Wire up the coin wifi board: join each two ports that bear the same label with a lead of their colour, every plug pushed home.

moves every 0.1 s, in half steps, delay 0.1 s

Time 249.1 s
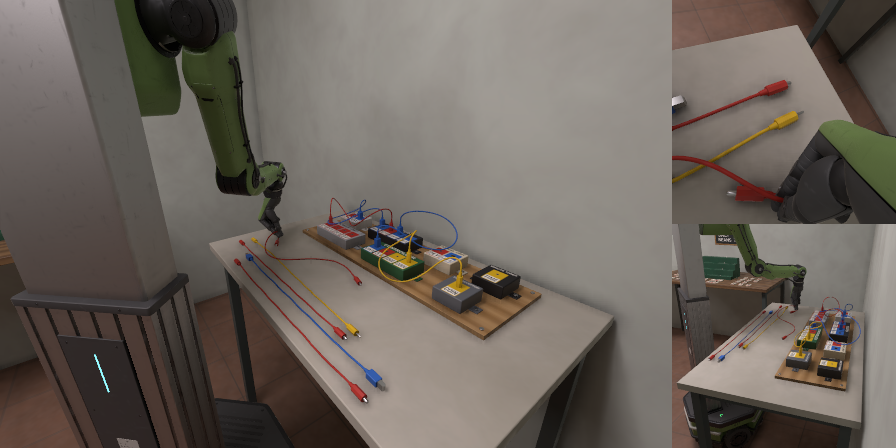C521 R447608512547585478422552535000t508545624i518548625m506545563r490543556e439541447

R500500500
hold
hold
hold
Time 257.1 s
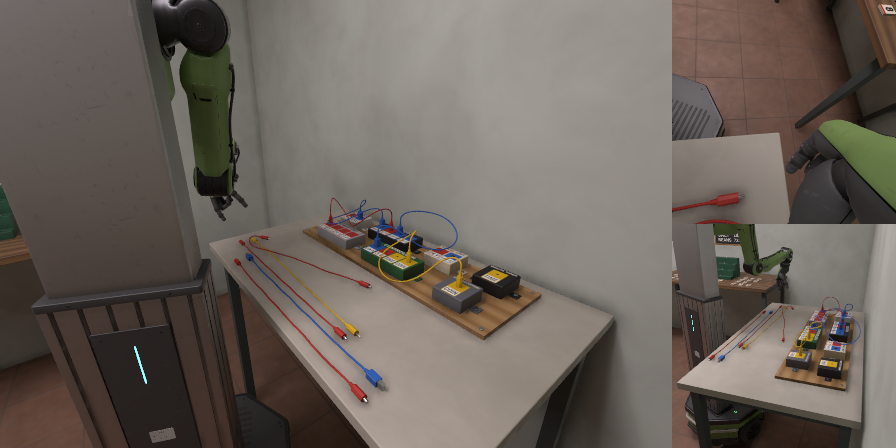C521 R404587518551586495414551502058t515497625i515596626m506544574r490540567e420544454

B506500570
B506500562
B505500551
B504500539
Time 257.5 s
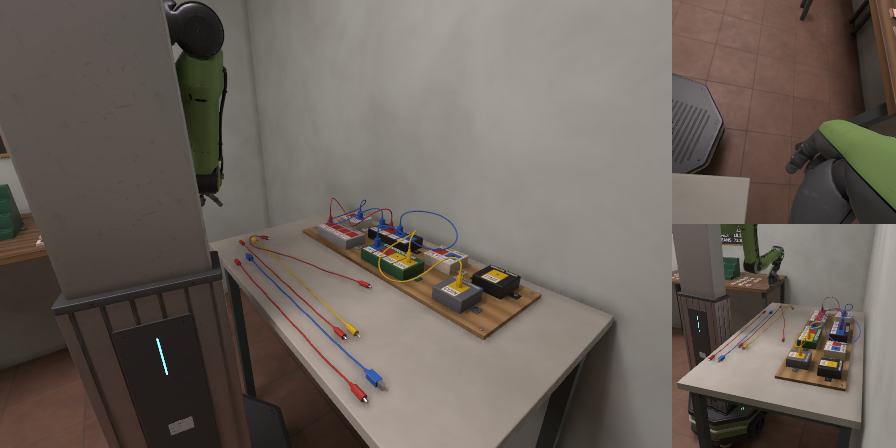C521 R380587519551586506415551484058t515497625i515596626m506544574r490540567e408543461

B502500525
B501500512
R503498497
hold
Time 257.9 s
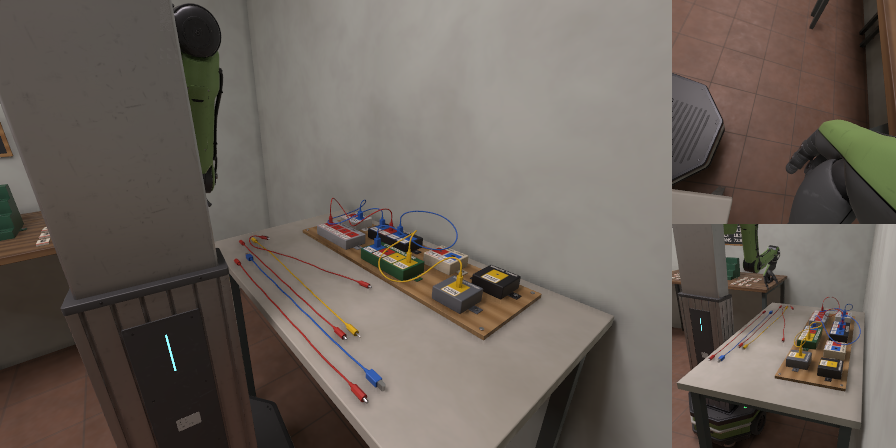C521 R374587518550586508416551479058t515497625i515596626m506544574r490540567e405543462

R500500500
hold
hold
hold
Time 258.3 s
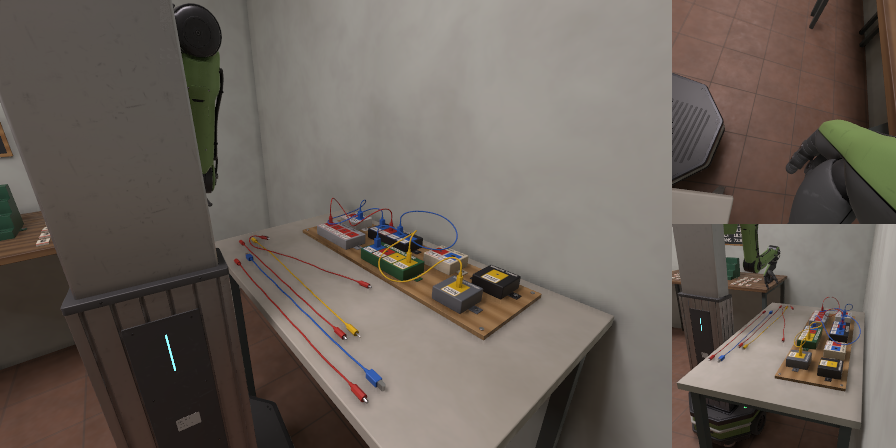C521 R375587518550586508416551480058t515497625i515596626m506544574r490540567e405544462

R501470503504496502500i500499500
R504442511507492503500t500509500i500491500
R510432542511484500500i500490500
R517444574510476493500t500509499i500491499
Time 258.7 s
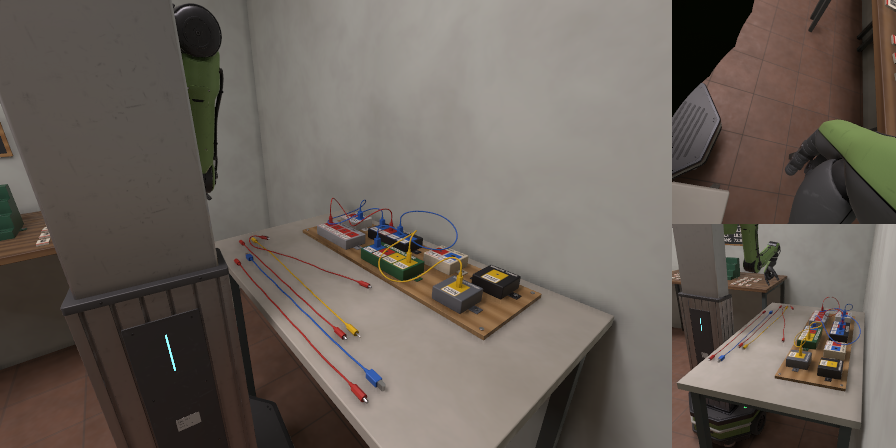C521 R375579520548586513416550478051t515502625i515591626m506544574r490540567e405543462

R528482592501470483500t500508499i500491499
R543524590489468475500t500509500i500489500
R554552569477468472500t500511500i500488500
R560558543470470475500t500510500i500488500
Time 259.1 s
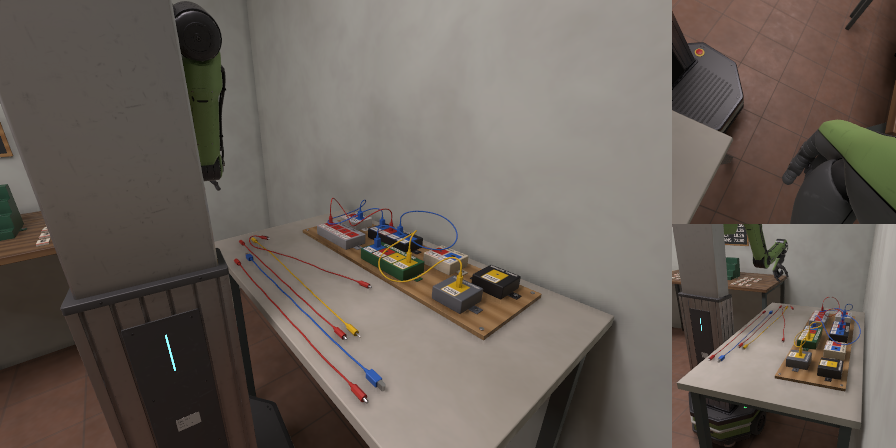C521 R384579540557579522433560456031t515514625i515576625m506544574r490540567e406537482

R563554522462472476500t500509500i500493500
R563544511458472481500t500509500i500495500
R560528508456472485500t500501500i500499500
R559512509454472490500t501503499i501493499m500500499r500500499
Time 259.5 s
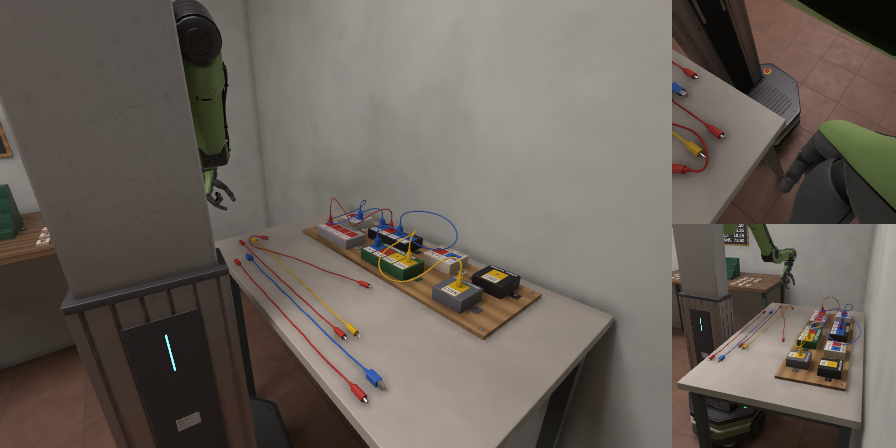C521 R398588543565575512454551427018t515524625i515569625m506544574r490540567e406529496

R568502509453470496500t500502500i500497500m500500501
R579504501452468504500t500504499i500497499m500500501
R585526473458472505500t500508499i500495499m500500498r500500498
R580548444465480504500t499500500i499500500m500501500r500500501
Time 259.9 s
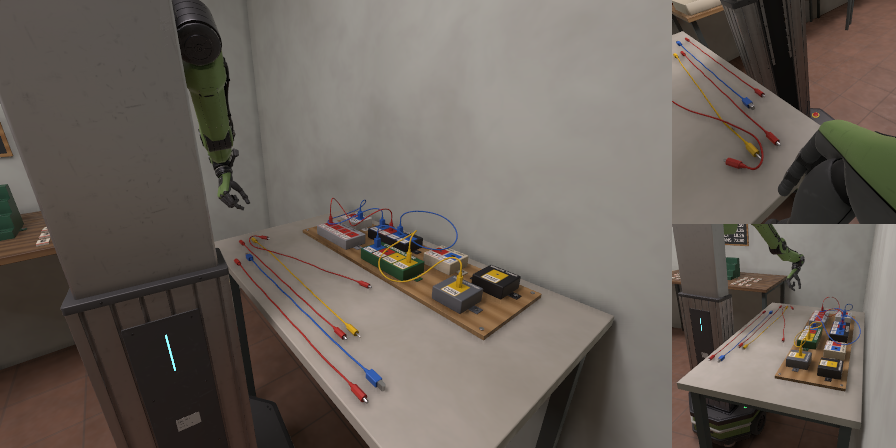C521 R413591542563578500472523407012t515527624i516565625m506543574r490540565e408520506

R573558426469486501500t500503500i500497500m500500499r500500499
R563552425474490499500t500497501i500503501m500500502r500500501
R548544434481492498500t500499501m500500501
R537532449486496498500
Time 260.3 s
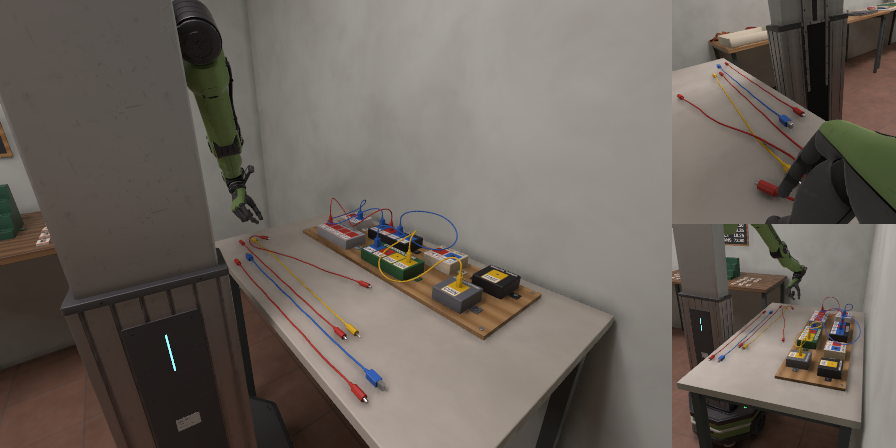C521 R427602527564577490481504402012t515527624i516565625m506544574r490540565e415527500

R521516472492498499500i499501500
R507506490
hold
hold
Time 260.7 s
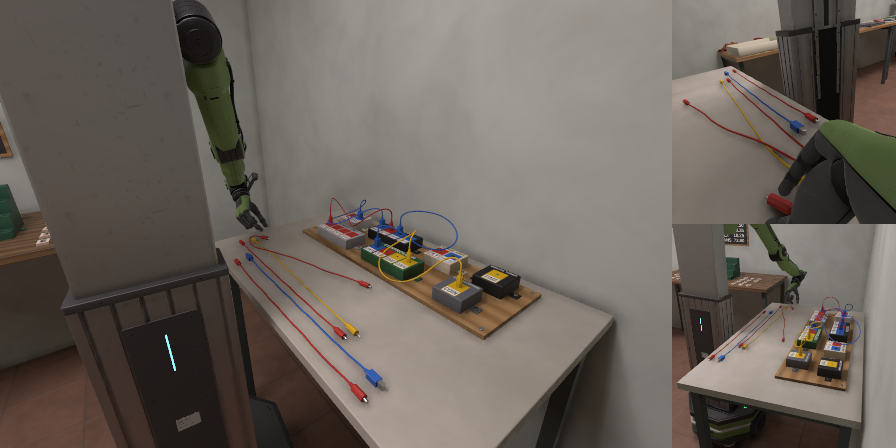C521 R430604523564576488482500402013t515527625i515566625m506544574r490540566e416529499

hold
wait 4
R499506488498500499500
R502514477499500497500
R504518471
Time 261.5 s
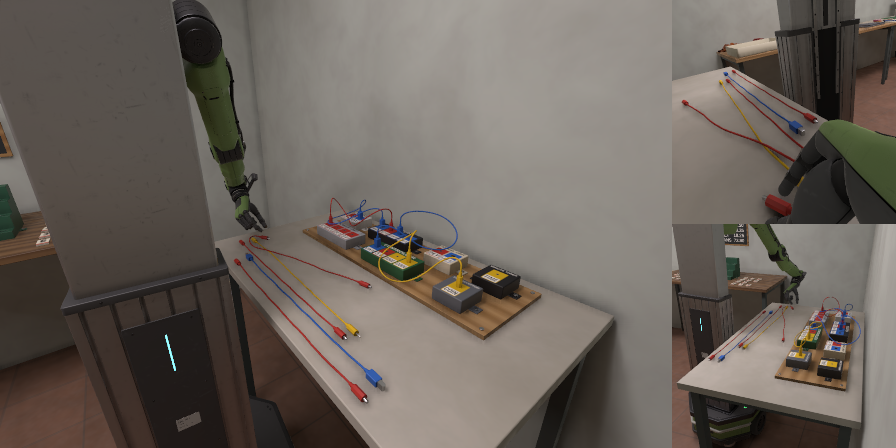C521 R430605521565575488481500402013t515527625i515566625m506544574r490540566e416530497

R505520474500498500500
R503520484500494504500
R501520494503492508500
R500516500
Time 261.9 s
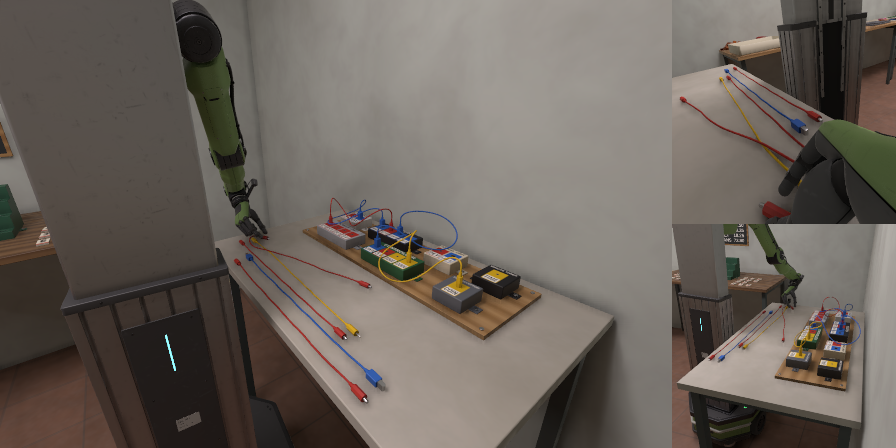C521 R430609517563577491485500401013t515527625i515566625m506544574r490540566e418533493

R500512500501498503500
R499508502
R500506500
hold
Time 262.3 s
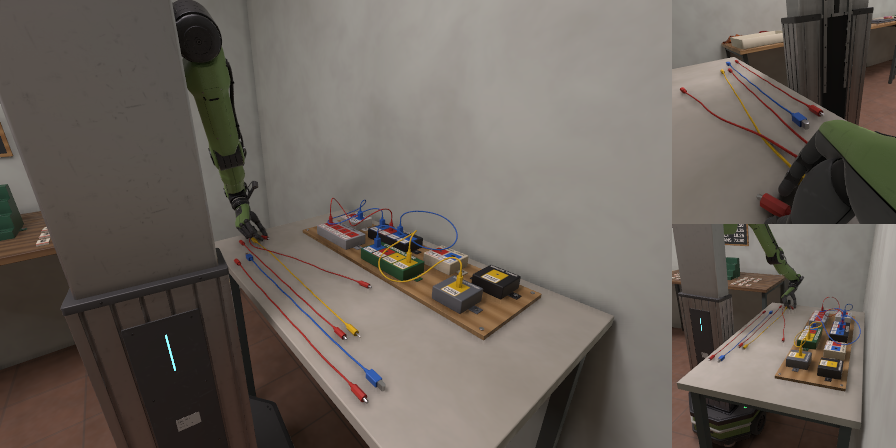C521 R430611518562578491485501401013t516527625i515566625m506544574r490540566e417533493

Rt499500499
hold
R500504500
hold
R500504500500500500500
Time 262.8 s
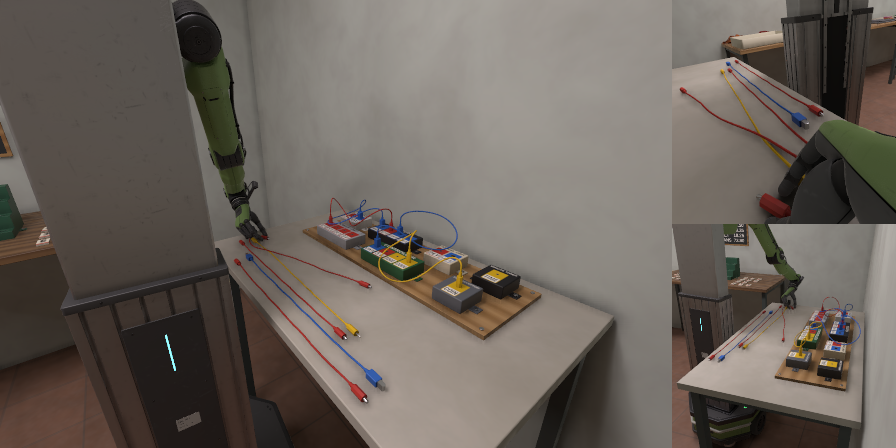C521 R430611517562578491485501401013t516527624i515566625m506544574r490540566e417533494

Rt499502500i500498500
Rt500507499i501494499m500500498r500500498
Rt500509498i501492498r500500497
R502502501t500505499i501495499r500500498
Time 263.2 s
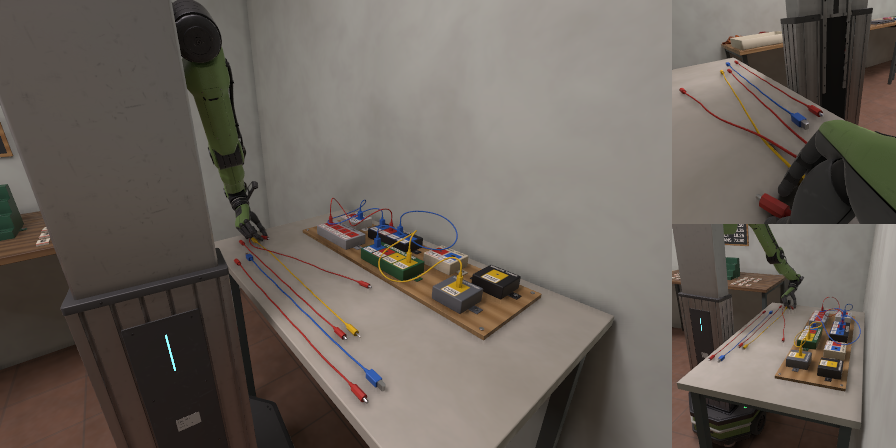C521 R430611517562578491485500401009t516530624i516563625m506544573r490540565e417532494

R502498501t499497500i500503500m500500501r500500501
Rt499493501i499508501r500500503
R501502498t499493501
Ri499505501
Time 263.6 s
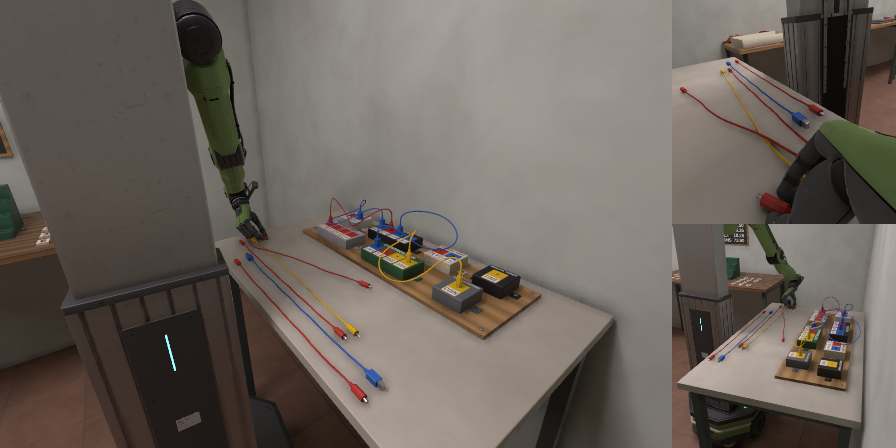C521 R430611518562578491485501401011t516528624i516565625m506544574r490540565e417533494

Rt499496501
Ri499503501
Rt498496501i499504501
Rt498502501i499499501
Rt499504500i500497500
Rt499505500i500496500
R500504500t499506500i500494500
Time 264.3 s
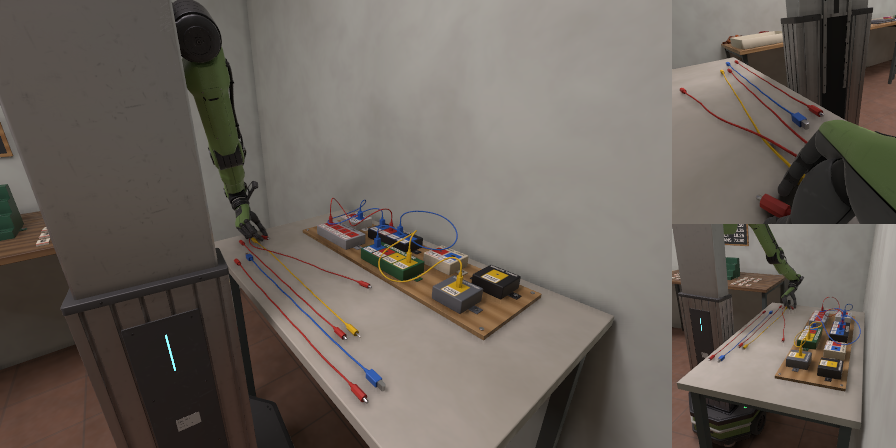C521 R430611517562578491485501401012t516528625i516566626m506544574r490540566e417532494

Rt499505500
Rt499505500i500493500
Rt499506499i501491499
Rt499506500i501491499
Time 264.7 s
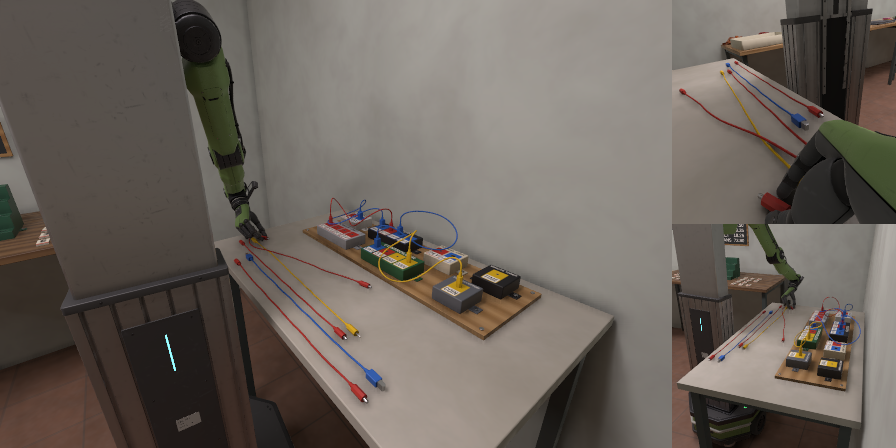C521 R430611517562578491485500401005t516533625i516563627m506544574r490540566e417532494

Rt499502499i500494498
Rt500508497i501489496m500500499r500500499
Rt500513495i502483494m500500497r500500497
Rt501518493i503480492
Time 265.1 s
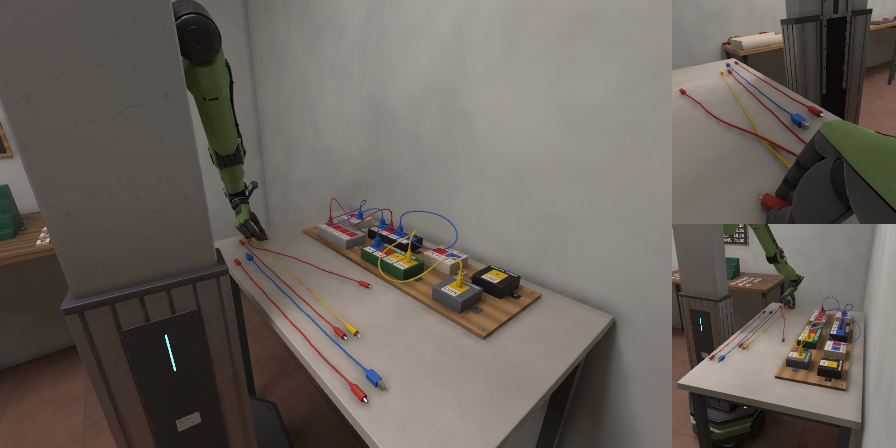C521 R430611517562578491485500401002t516535624i516560626m506544573r490540566e417532494

Ri503481493m500500497r500500497
Rm500500497r500500497
Rm500500497
Rt501516494m500500497r500500497
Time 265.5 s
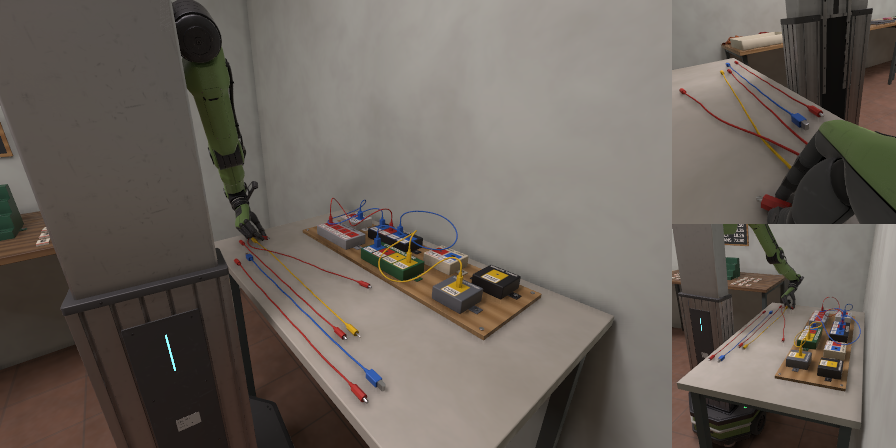C521 R430611517562578491485500401001t516536624i516559626m507544569r490541561e417532494

hold
Rm500500497r500501497
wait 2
Ri502487495m500500498r500498500
Rr500498500
Rr500498500
Rr500498500
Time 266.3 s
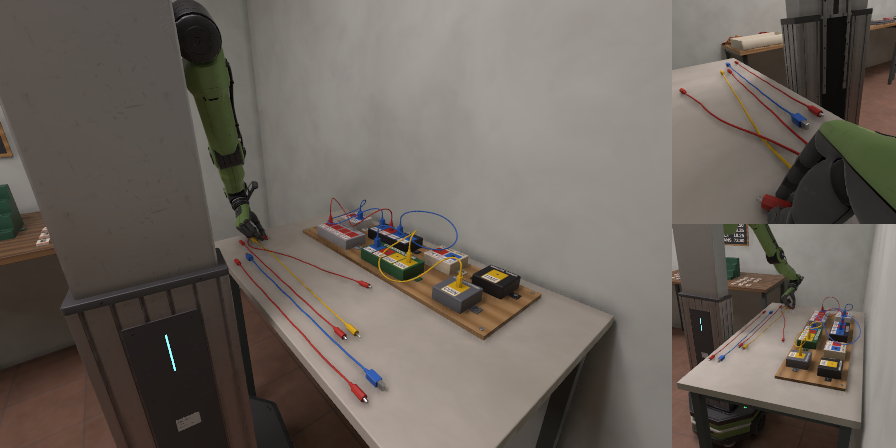C521 R430611517562578491485500401001t515536624i516559626m507544564r490540558e417532494

hold
Rt502515495i502489497
hold
hold
hold
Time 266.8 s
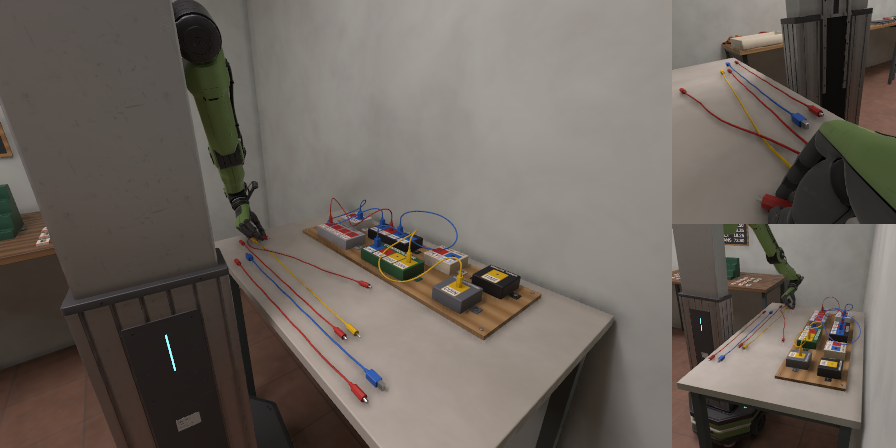C521 R430611518562578491485500401000t515537624i516560626m507544564r490538558e417532494

hold
R501494498
R506484505501500498500
R535468534509502495500
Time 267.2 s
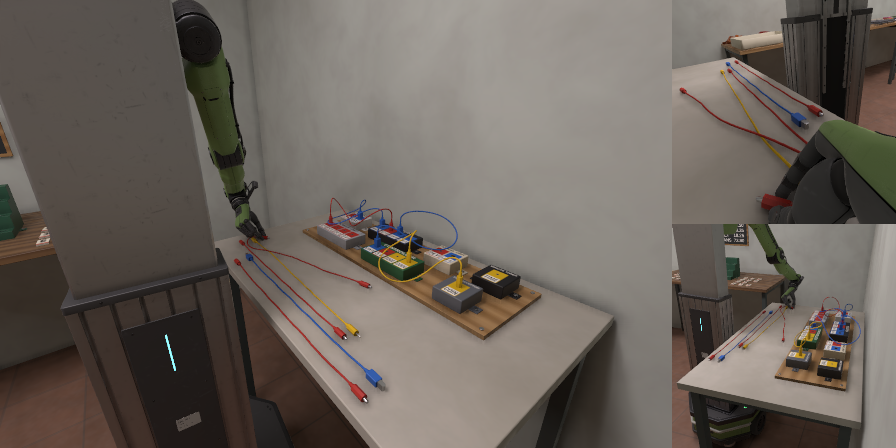C521 R430611518562578491485500401000t515538623i516561626m507544564r490538558e417533493

R565458565518506490500
R582452581525508489500
R584450582529506489500
R576458570538502489500i502488497
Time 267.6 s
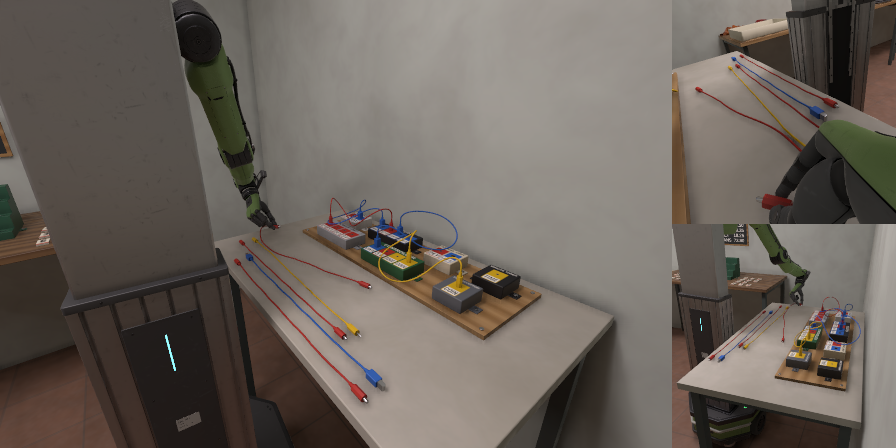C521 R444601532567574499482515403000t515538623i516561627m507544564r490538558e428531497

R561472550549500489500
R527498512554496492500
R499520478554496498500
R484526453555498505500
